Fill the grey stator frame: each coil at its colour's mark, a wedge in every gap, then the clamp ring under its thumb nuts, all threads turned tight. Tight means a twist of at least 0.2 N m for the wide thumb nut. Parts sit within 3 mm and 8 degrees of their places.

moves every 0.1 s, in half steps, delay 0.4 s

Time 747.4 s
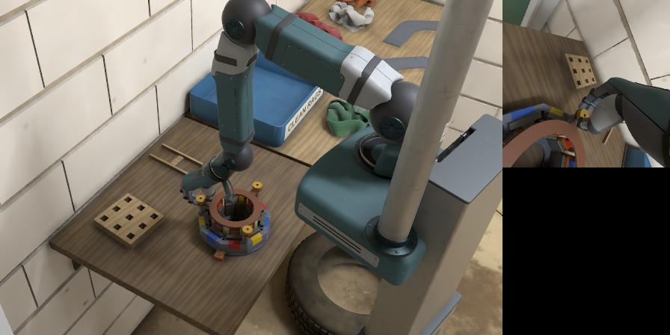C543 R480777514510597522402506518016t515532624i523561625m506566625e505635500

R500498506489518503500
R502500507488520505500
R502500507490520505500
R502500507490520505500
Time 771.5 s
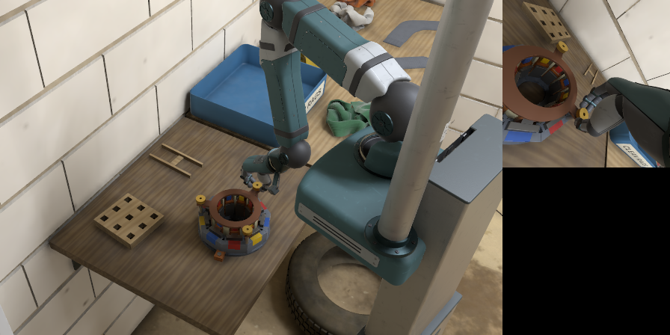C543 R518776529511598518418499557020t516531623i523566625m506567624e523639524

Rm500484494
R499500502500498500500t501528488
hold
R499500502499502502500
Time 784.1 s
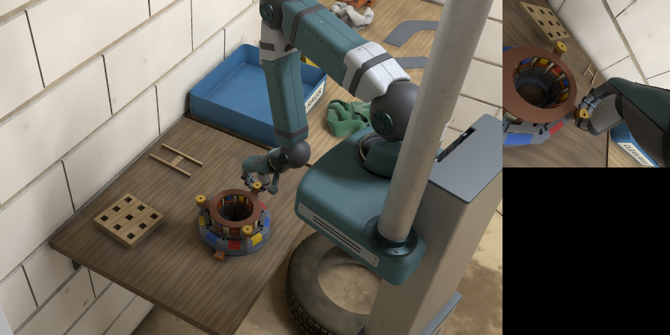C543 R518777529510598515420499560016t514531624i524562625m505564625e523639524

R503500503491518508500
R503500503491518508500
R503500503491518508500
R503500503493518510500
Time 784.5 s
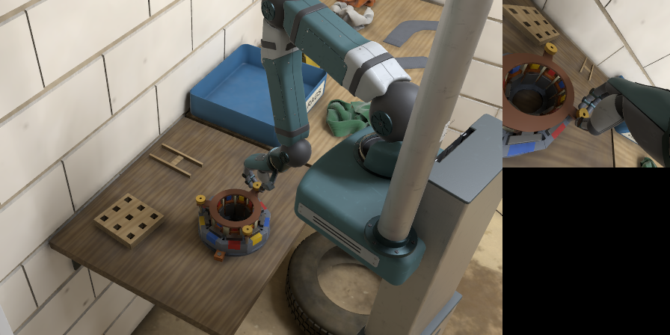C543 R518777530505600508428498570016t515532624i524562625m505564625e524639525

R503500503493518510500
R505500504493518510500
R505500504493518510500
R505500504493518510500
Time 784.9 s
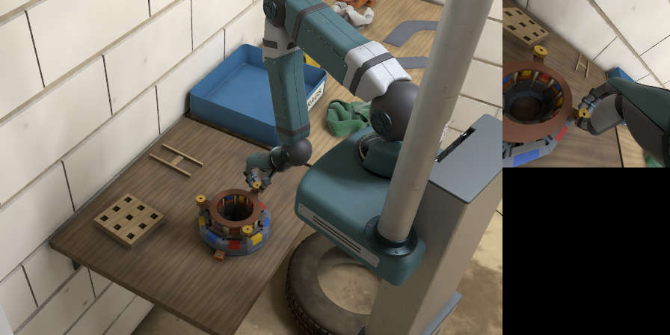C543 R518777530500600502438499578016t515532624i524562625m505564625e525639526

R505500504495518511500
R504500501495518511500
R504500501495516511500
R506500502495516511500
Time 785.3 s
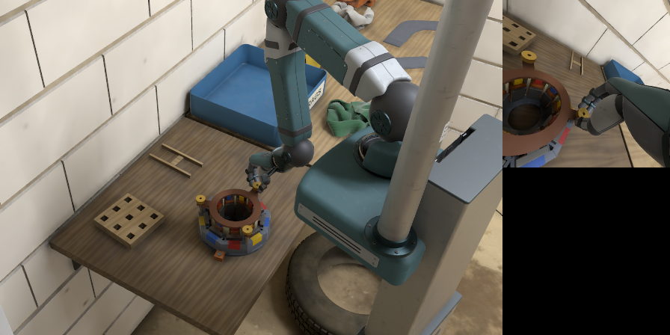C543 R518777530492600497448498586016t515532624i524562625m505563625e526640527

R506500502495516511500
R506500502495514509500
R506500502498510508500
R504500501498506506500
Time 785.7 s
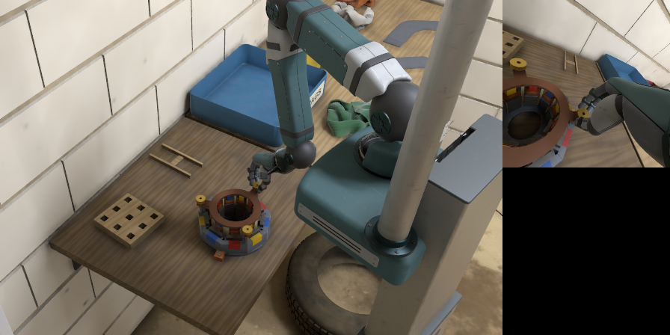C543 R518777530484599495459498591016t515532624i524562625m505563625e527641527

R504500501499504502500t503531486i497483493m500484493
hold
hold
R502500501500500500500
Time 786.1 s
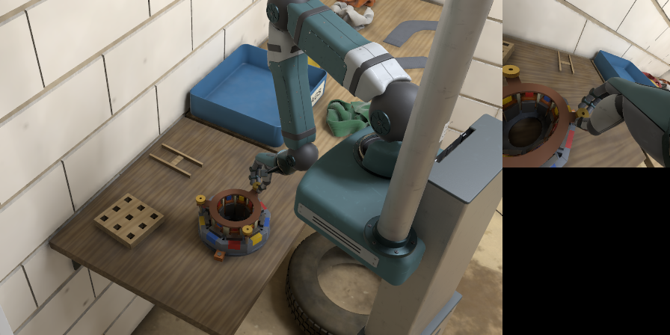C543 R518777530478597494467498594016t515531624i524562625m505563625e528642528

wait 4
Rt502518494i497490497m500491497
Rt500502500i500499500m500499500
Rt500498500i500502500m500502500
Rt500497500i500504500m500504500
Rt500494500i500506500m500506500
R500500500t500494500i499506500m501506500
Rt500496500m501502500
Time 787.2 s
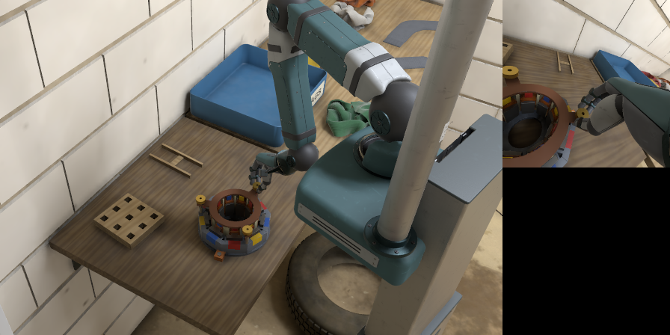C543 R518777530478597494467498594018t515530624i525563626m505563625e528642528

Rt500499500i499501500
hold
hold
R502500501
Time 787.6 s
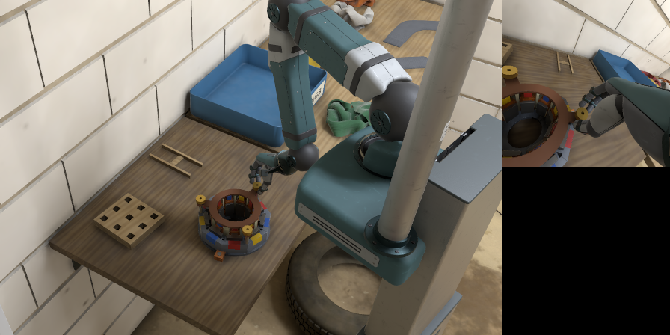C543 R518777530478597494468498595029t515525624i525569626m505569625e528642528

hold
R500500500501498498500
R498498499502488492500
R496498499508474481500
R492498498515454471500
R491500495523442465500
R492500491527436464500
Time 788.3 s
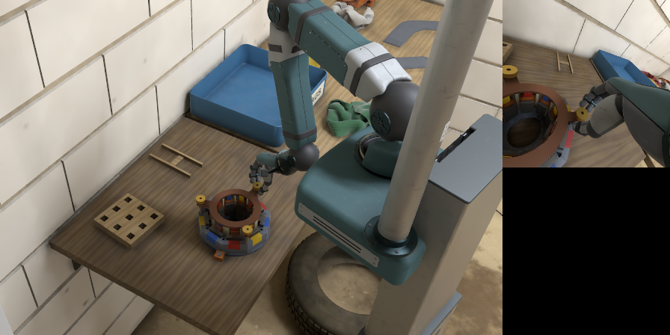C543 R519777530478597494467498594030t515524624i524570626m506569625e528642528

R494500492526442470500
R495500494521458479500
R499500498514476489500t500505500i499494499m500496500
R501500498506490495500
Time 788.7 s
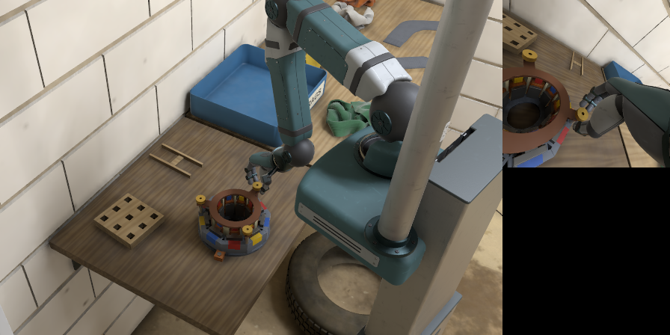C543 R518777530497600501440498580030t515524624i524570626m506569625e526639526

R501500498502496499500t500505500i500494500m500496500
Rt500504500i500501500m500501500
Rt500504500
R500500500500498500500t500504500
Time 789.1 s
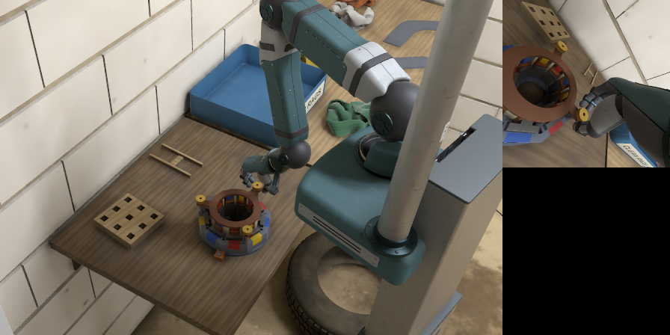C543 R518777530511598518418498557029t515525624i524569626m506568625e523639524

Rt501509497i499493498m500494498
Rt502521492i498486497m500488496
R500500500500500500500t504532485i498482494m499483493
R500500500499502502500i498484495
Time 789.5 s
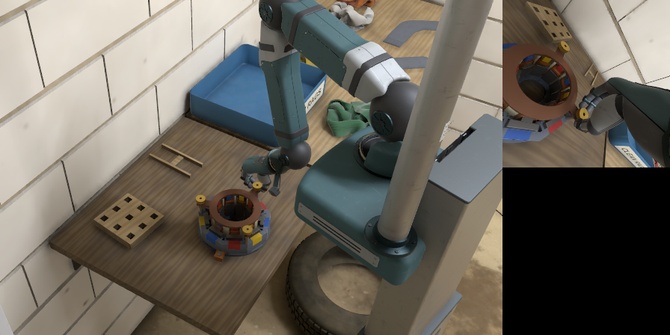C543 R518777529511597519417498556022t515530624i524566625m506567625e523640524

R499500502497506503500i498484495
R499498502493512504500m500485494
R501498504490516505500
R501500504489518507500
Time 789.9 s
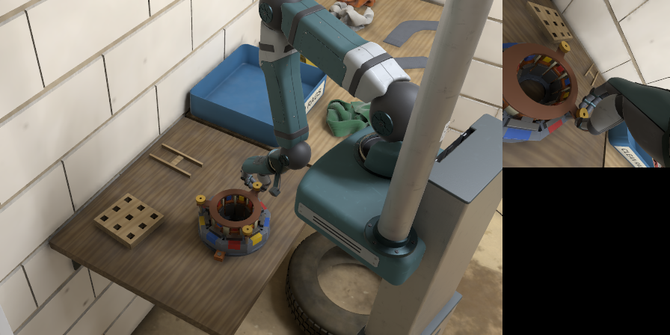C543 R518777529511597520417498555017t515532624i524563625m506565625e523640524

R501500504491516508500
R503500505491516508500
R503500505491518508500
R503500505491518508500
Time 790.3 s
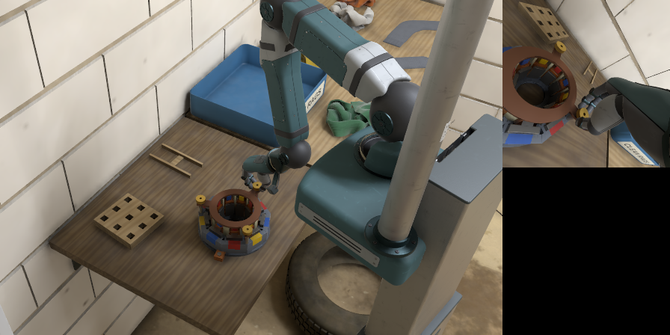C543 R518777529510598515421499561016t514533624i525562625m506565625e524639524

R503500505491518508500t508531486i496485494
R503500505493518510500
R503500503493518510500
R505500504493518510500t510532486
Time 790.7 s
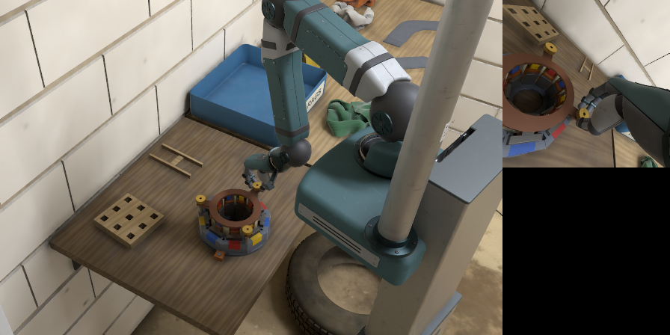C543 R518777529505600507429498570016t512532624i525562625m506565625e525639525

R505500506493518510500
R505500506493518510500
R505500504493518510500
R505500504493518510500
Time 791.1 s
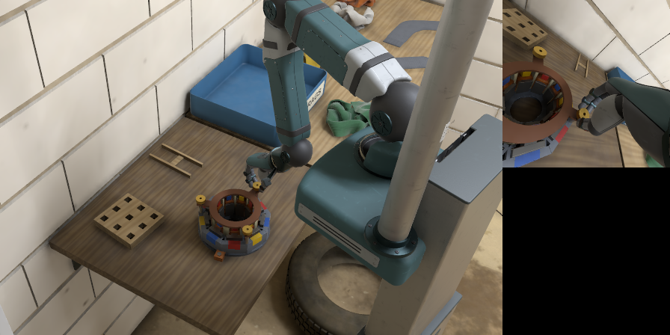C543 R518777529499600502438498579016t511532623i524562625m506565625e525639526

R505500504493518510500t511532486
R507500504495518511500
R507500504495518511500
R505500504495518511500
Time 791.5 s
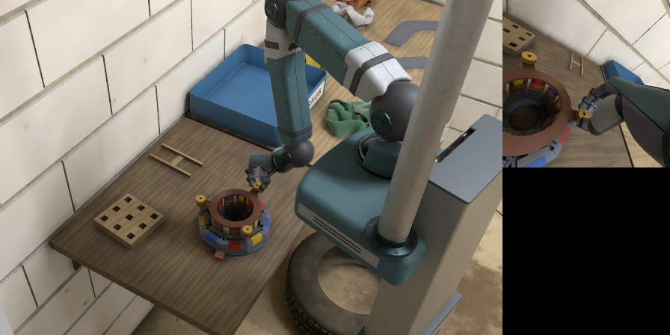C543 R518777530492600497449498586016t512532624i524562625m506565625e526640527

R505500504495516511500
R507500504498512508500
R507500504498508506500
hold
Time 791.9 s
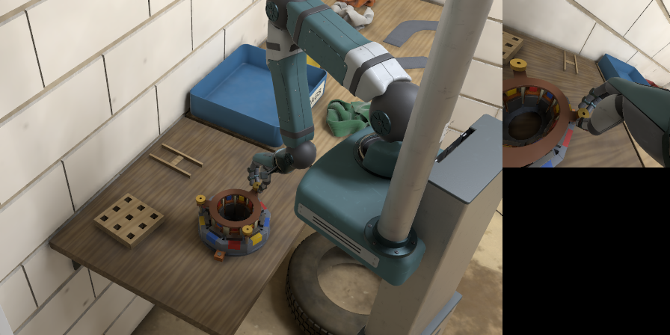C543 R518777530484599495459498591017t513532624i524562625m506565624e527641527

hold
R502500501500500500500
hold
Rt505531486i497485494
